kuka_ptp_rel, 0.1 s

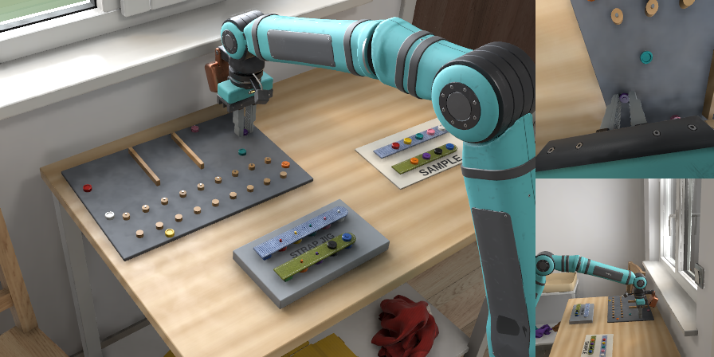R joints 14 22 88 0 70 3, 833 -193 22, 0 0 -100, 30 95 0, 16. Base. Camera 91 809 923, 43 -64 -64, -81 -59 4

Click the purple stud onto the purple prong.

PTP_REL {A1 0.00, A2 -0.24, A3 -0.47, A4 0.00, A5 0.71, A6 0.00}
GRIP(0.0)
